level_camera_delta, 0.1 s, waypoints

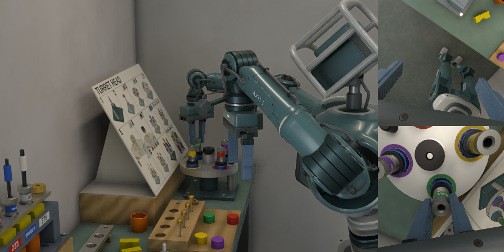R 22 522 2006, 1 100 1, -82 1 -57, 25. L 102 377 1234, 0 100 0, -16 0 99, 110. Base. Camera 1670, 0 23 97, 100 1 0

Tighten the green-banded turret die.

R500499502500563500491 L499500501 B500500500
